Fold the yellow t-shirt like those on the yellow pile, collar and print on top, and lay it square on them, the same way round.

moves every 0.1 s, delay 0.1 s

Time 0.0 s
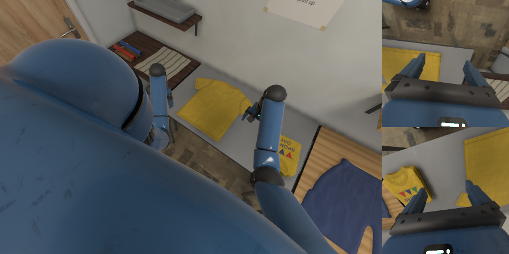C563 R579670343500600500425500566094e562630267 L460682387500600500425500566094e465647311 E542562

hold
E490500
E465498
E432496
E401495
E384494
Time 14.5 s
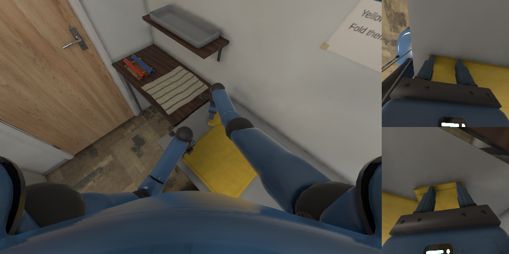C561 R534705391500600500525500597050e545621316 L492705323499600500573500569050e452653255 E500560

R500500500500500500503 L500500500500500500503
hold
hold
hold
hold
hold
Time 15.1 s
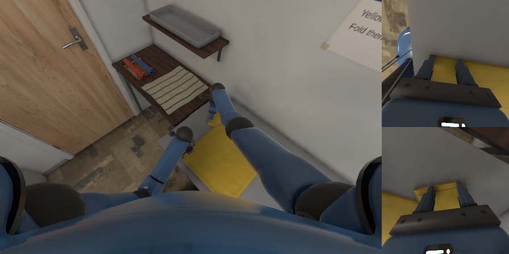C561 R534705391500600500525500597053e544621316 L492705323499600500573500569053e452653255 E500560

R500499499 L500499499
hold
hold
L501500499
hold
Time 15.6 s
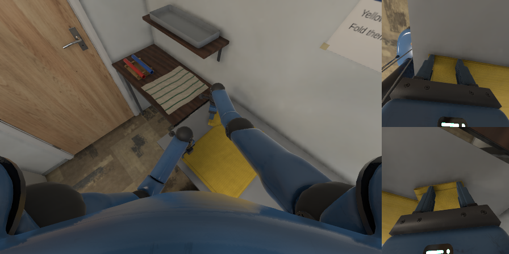C561 R534705390500600500525500597053e545621315 L492705323499600500573500569053e452653255 E500560

hold
R500500499
R500502499 L500501500
R500504500 L500502500
R500503501 L500503500
R500503500 L500503500
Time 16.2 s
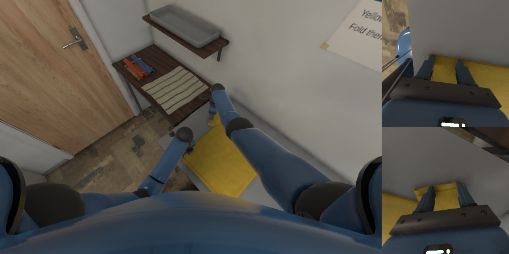C561 R534706391500600500525500597053e544620316 L492706323499600500573501569053e452653255 E500560

R500503499 L500503500
hold
hold
R500504499
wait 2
R500503499 L500503500
R500503499500500500493 L500503500500500500493
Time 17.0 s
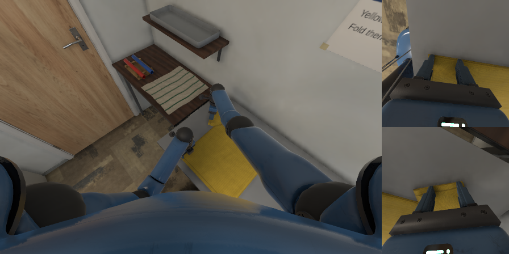C561 R534706391500600500525500597053e545620317 L492706323500600500573500569053e452653255 E500560

L501503501
R500504499500500500490 L501502502500500500490
L502502502
R500503500500500500494 L502503502500500500490
L502503502500500500493
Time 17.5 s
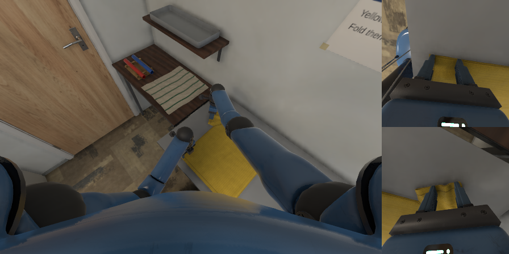C561 R534706391500600500525500597038e545620316 L493706324500600500573500568043e453653256 E500560

R500504499499500500496 L502503502500500500490
L501502502
R501503499500500500495 L501503502500500500496
L502503502
R500504500500500500496 L502502502500500500495
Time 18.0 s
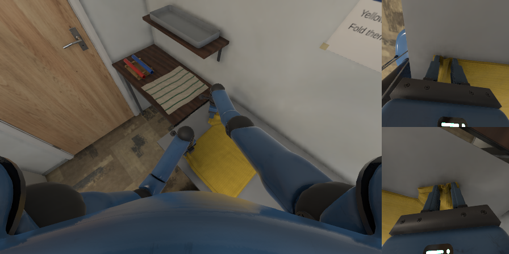C561 R534706391500600500525500597029e545620316 L494706325500600500573500569029e453653257 E500560

L502502502
R500504499500500499495 L502503502500500500496
L502503502
R501503499500500500495 L502503502500500500495
L502503502
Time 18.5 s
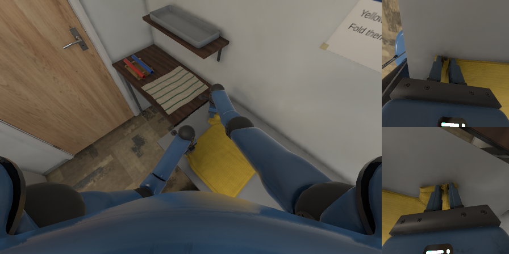C561 R534706391500600501525499597017e544621316 L495706326500600500573500569016e454653258 E500560

R501504500499500500495 L502503502500500500495
hold
R500503499500500500497 L501503501500500500497
L502503502
R500503500500500500497 L502504502500500500497
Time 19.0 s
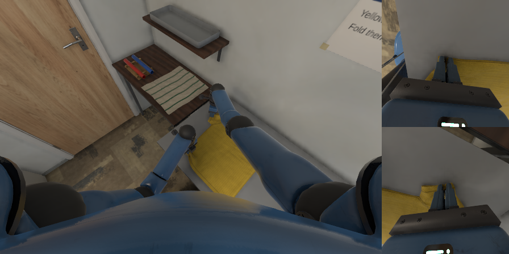C561 R534706391500600500525500597008e545621316 L496706327500600500573500569008e455653259 E500560

R501504500 L502504502
L502503502
L502503502
hold
R500504499500500500490 L501503501
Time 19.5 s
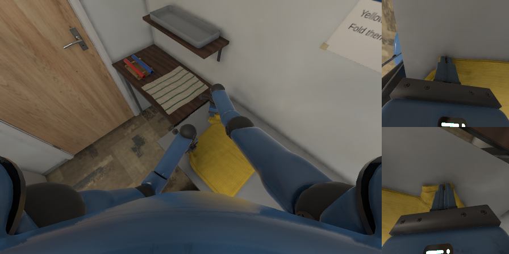C561 R534706391500600500525500597005e545620317 L497706327500600500573500569004e455653260 E500560

hold
hold
hold
hold
R501502499 L501502500
R501500499500501501500 L501501500501500501500
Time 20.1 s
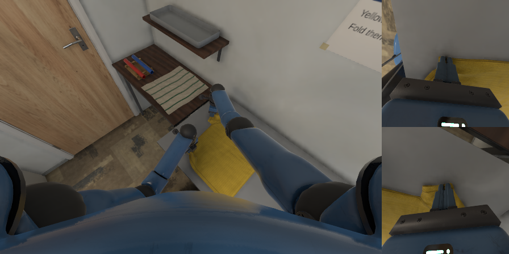C561 R534706391500600501525500597004e545621316 L497706327500600500573500569004e455653259 E500560

R501496500501502502500 L500499500
R501492500502502502500 L500497500501499501500
R501488499503503503500 L501495499502498502500
R501486499503504503500 L501493499503498502500
R502486498503504503500 L501493498502498502500
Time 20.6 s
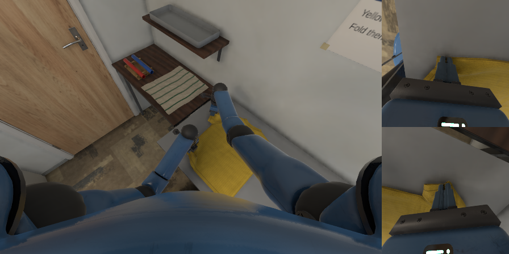C561 R535701390495600505530497595004e547628309 L497704327497600503571500570004e455653258 E500560

R503487498503504504500 L501494498502499502500
R504488497503504504500 L501494499502499502500
R503487497504504504500 L501494498502498502500
R504487496504504504500 L502494498502498501500
R504487496503504504500 L502494497502499501500
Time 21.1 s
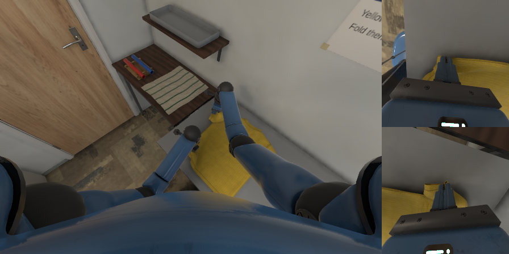C561 R536694388488599512537493593004e550635302 L498701326494600507569500573004e455653257 E500560

R505488496503504503500 L502495497502498502500
R505488495503504503500 L502495497502498502500
R506489494503504504500 L503494497502499502500
R506489495503503504500 L503495497502499502500
R506491494502503504500 L502496497502498501500
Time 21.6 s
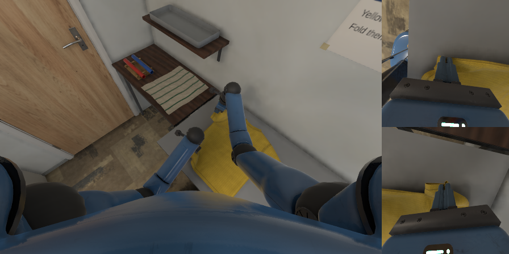C561 R540687386482597518544491589004e552639295 L499698324490599511567499574004e456653257 E500560

R505492495502503503500 L502496497502498501500
R504494496502502502500 L501497497
R503496497501502502500 L501498498501500501500
R501498498
hold
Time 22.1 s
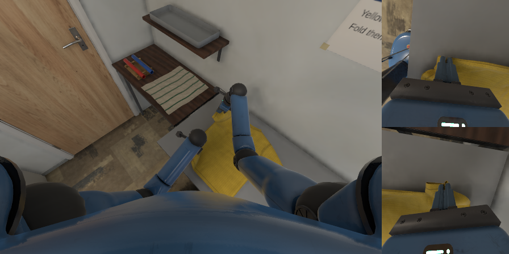C561 R542685384479595521548491587004e554641292 L500697323488598513566498575004e456653256 E500560

hold
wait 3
B499500499
B498504490
B496511475
B495519460
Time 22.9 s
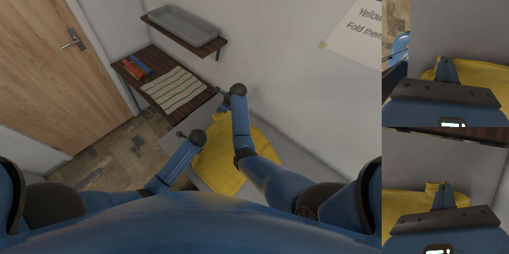C561 R541685384479595521548491587004e553641292 L499697323488598513566499575004e455653256 E500560

B493525448
B493529439
B492531433
B492531432
B493529436
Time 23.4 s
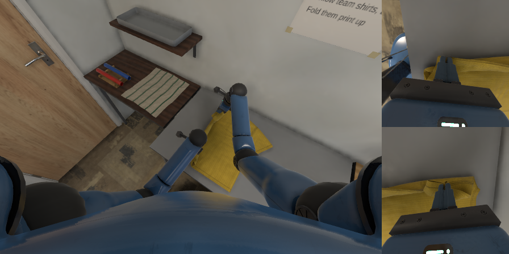C561 R542684384479595521548491587004e554641294 L500697323488598513566498575004e457653256 E500560

B494526444
B495520456
B496513469
B498506485
hold
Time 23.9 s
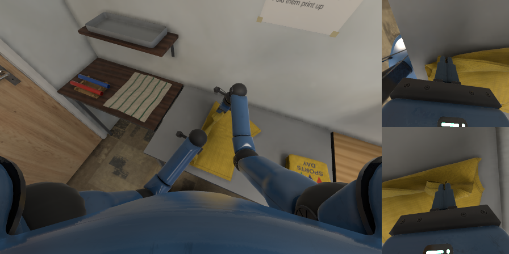C561 R542684384479595522548491587004e555641293 L500697323488598513566498575004e457653256 E500560

hold
hold
hold
hold
hold
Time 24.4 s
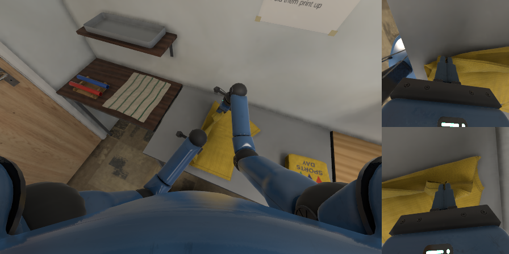C561 R541685384479595521548491587004e554641292 L500697323488598513566498575004e456653256 E500560

hold
hold
R499500501500501501500 L499500500
R497500501501501502500 L498500500501499501500
R496500502502501503500 L497499501501498502500
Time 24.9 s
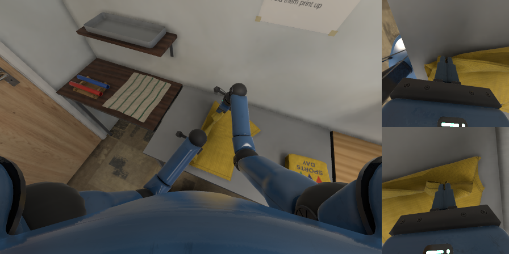C561 R541685384478595522549491587004e554641292 L499697323487598513565498576004e456653256 E500560

R495501502502502504500 L496499501501498502500
R494502503502503505500 L496500501502497503500
R494502503502504506500 L495500501502497503500
R494502503503504507500 L495499502502497504500
R494503503503504507500 L494499502503496504500
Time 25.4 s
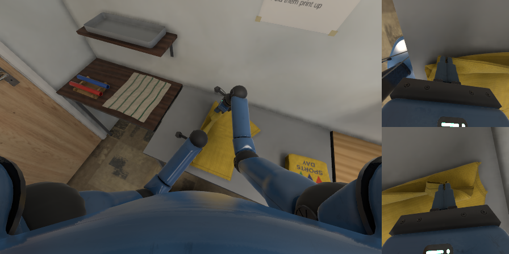C561 R538686386469591527554493584004e555643290 L497696324481597515561500579004e456653256 E500560

R495503503503504507500 L495500501503496504500
R495503502504504507500 L496501500502496504500
R496504502504504507500 L496500501502496504500
R497504501503504507500 L496500500503497504500
R497504501503503507500 L497500500503497504500
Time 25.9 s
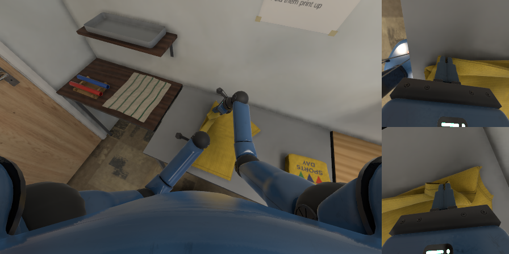C561 R535688387460585535561496579004e556645286 L494697325472594519555500583004e457653256 E500560

R497504501503503507500 L497500500502496504500
R498504501503504508500 L498500501502496504500
R499505501504504508500 L498500501503496504500
R499505500504504506500 L499500500503496504500
R500504500505505505500 L499500499502496504500
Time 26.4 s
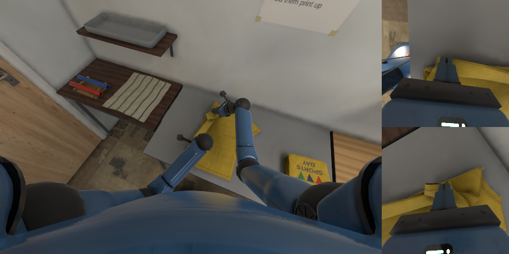C561 R534691387452576543566500575004e557647282 L493697325463591521549500587004e458653257 E500560

R502504499505505505500 L499500499502496504500
R504505499505505505500 L499501499503496505500
R505506498506505505500 L500502499502496505500
R506506497506505505500 L501502500502496505500
R507506497505505505500 L501502499502497505500
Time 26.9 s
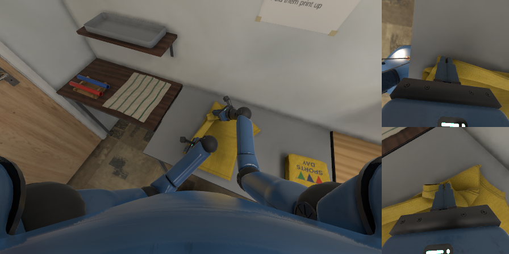C561 R536694387449566555573499568004e557649275 L493698325454586521542500591004e461652258 E500560

R507505497505505505500 L501501498502497504500
R506505497504504504500 L501501499502497503500
R505504497503503503500 L500501499501497503500
R504503498502503502500 L501501499501498502500
R503502498502502501500 L501501499501499501500
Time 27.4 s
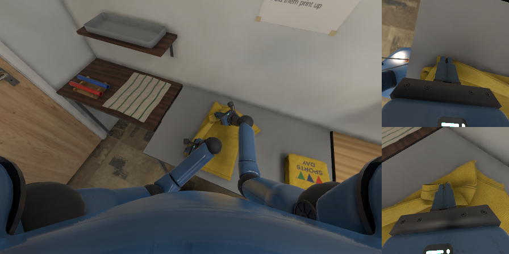C561 R539696385449558563578500563004e558651270 L494698324447582521537500593004e464651260 E500560

R502501499
hold
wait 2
L500500500
R500500501 L500500501
hold
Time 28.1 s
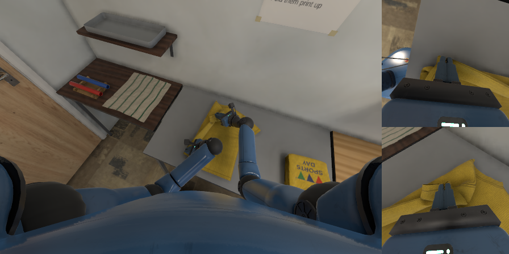C561 R540697385449558564578500562004e558651269 L494699324447582521537499593004e464651260 E500560

hold
L500500500
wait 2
R499497500
R498494501500499500500 L500499500
R497491501499498500500 L499498500499500499500
R497488502499498499500 L498498500
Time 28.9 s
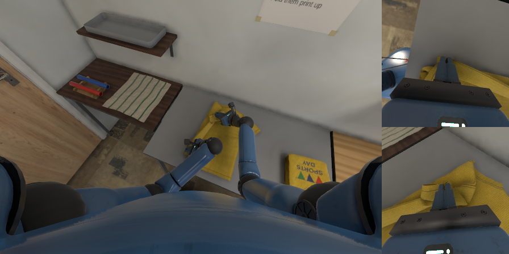C561 R539695385448558563577500563004e558651270 L494698324447582521537500593004e464651260 E500560

R496486502499497499500 L498498500499500498500
R494484502499497499500 L498497501
R493482503498497499500 L497497501499500498500
R492481503498496498500 L497497501499499497500
R490481504498495498500 L497498501499499497500
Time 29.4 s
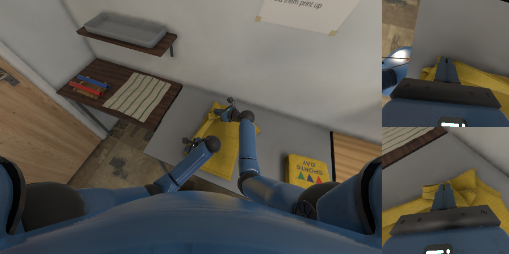C561 R536686387446561559574500568004e557650274 L492697325451585519537500593004e462652260 E500560

R489483505498495498500 L497498501499500497500
R488486505498495498500 L496498501499500497500
R488488505498495499500 L496498501499500497500
R488491504498495499500 L496498501498500497500
R488493505498495498500 L496499501498500497500
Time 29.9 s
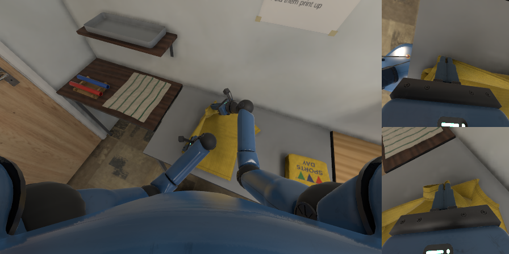C561 R530678389443565551567500574004e557647281 L491696325456588517536500593004e460652259 E500560

R487497505498495498500 L496499501499500497500
R485499506498495498500 L497499501499500497500
R484501506498495498500 L496500501499500498500
R483500507499495497500 L496500501499500498500
R481500507499495497500 L496500501499500497500
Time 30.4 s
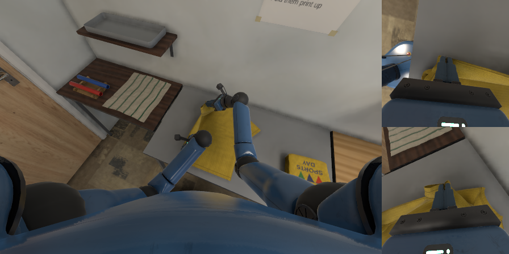C561 R522678392441569543559500581004e554644288 L488696326460591515536500593004e458652258 E500560

R481501507498495498500 L495500501499500498500
R481501507498495498500 L495501501499500499500
R482502507498495497500 L496501502499500498500
R483502507499495497500 L495501502
R485502506499495498500 L495501501500500498500
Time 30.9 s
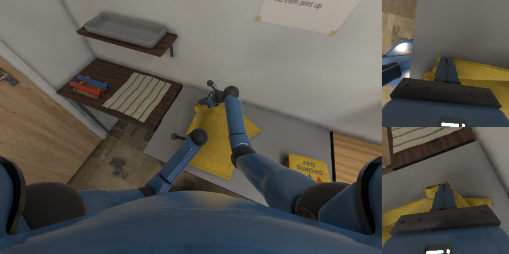C561 R511679396441573535551500586004e550638297 L486696327464592514536500593004e457653257 E500560

R485503506499496498500 L495502501499500498500
R486504506499496498500 L495502501
R486506505499496498500 L495503502499500499500
R486508505499496499500 L495503502500500498500
R488510505499496499500 L494503501500500498500
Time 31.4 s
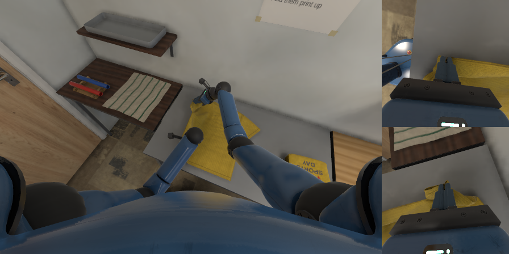C561 R503682400442576528544500590004e547632304 L483698328467594512536500593004e455653257 E500560

R489510504500497498500 L495503501499500498500
R489510504500497498500 L495503501
R491509504500497499500 L496503501
R494507502500498499500 L497503501500500499500
R495506501499498499500 L497502501
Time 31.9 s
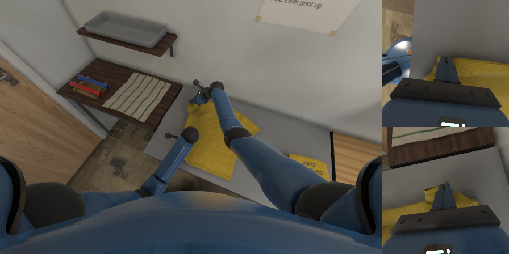C561 R497687402442578524538500592004e544627310 L481700329469594512536500593004e454653256 E500560

R496505501 L498501501
R497503502500499499500 L498501500499500499500
R498502500 L499501500
R499500500
hold
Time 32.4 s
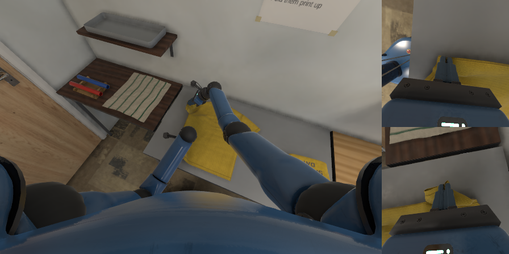C561 R496689402443579523537500593004e543624312 L480701329471595511537501593004e453653256 E500560

hold
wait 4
R502499499500500501500 L500499499501500501500
R503499499501500502500 L501499499
R505499498501501502500 L502499499500500501500
R506499497501502502500 L502498499500500501500
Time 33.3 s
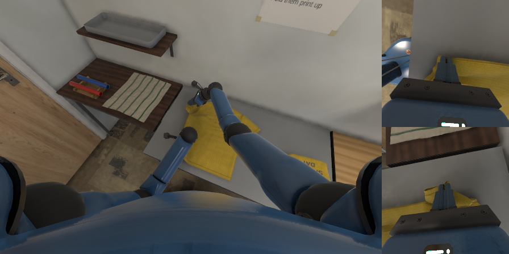C561 R497689402441577524538500593004e544626311 L480700329470595512536500593004e454653256 E500560

R507500497502502503500 L503498499501500502500
R509499497502502504500 L503498499501500502500
R511498496502502505500 L503498498501500502500
R512499495503502505500 L504498498501500503500
R512499495503503505500 L504498498501500503500
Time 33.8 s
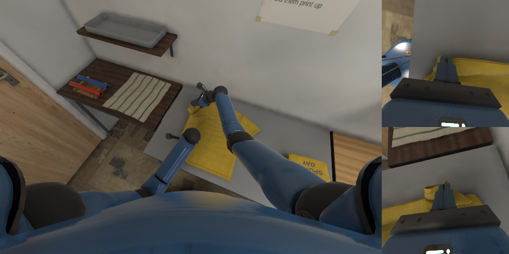C561 R502689400437572530542499591004e548632305 L482699328466593513537500593004e455653256 E500560

R512498495502503505500 L504498498501500503500
R511498495502503505500 L504499498501500503500
R511499495503503505500 L504499498501500503500
R511499495503503505500 L504499498501500503500
R512498495502503505500 L504499498502500503500
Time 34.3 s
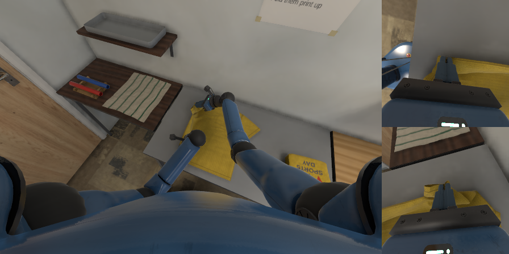C561 R509688398432564537547499588004e552638297 L484699327460591515537500593004e456653257 E500560

R512498495502503505500 L504499498
R511499495503503505500 L504499499501500502500
R511499495503503505500 L504499499501499503500
R511499496503504505500 L504499498501500504500
R512499496503504505500 L504499498501500504500
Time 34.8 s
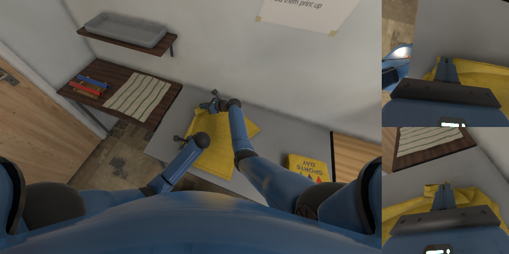C561 R515687395429555544553500585004e555643290 L486698326455588517536500593004e458652258 E500560

R511501495504504505500 L504500498502500503500
R511502495504505505500 L504500498502500503500
R511503495504505505500 L503500498501500503500
R511503496504505505500 L503500499501500503500
R511504496504505505500 L504501499501500504500
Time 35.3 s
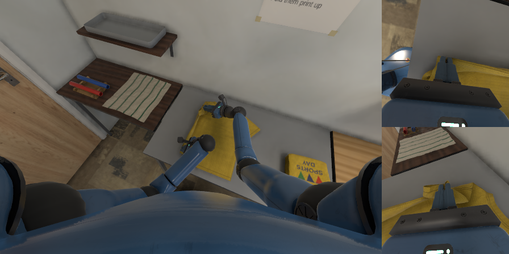C561 R522689393429545554560499580004e557646283 L488698326450584520536500593004e460652258 E500560

R511505496504504505500 L504501498501500504500
R511506495503504505500 L504501498502500503500
R510505495503505504500 L503500499502500503500
R508505496503504503500 L503500499501500503500
R507504497503503503500 L502501498501500502500
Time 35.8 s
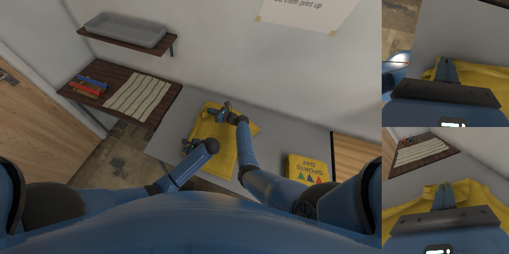C561 R527691390430535562566500575004e558648278 L490699325444580522536500593004e463651259 E500560

R506504497502503503500 L502501499501500502500
R505503498501502502500
R503502499501501501500 L501500500500500501500
R501501499501501501500 L501500499
hold
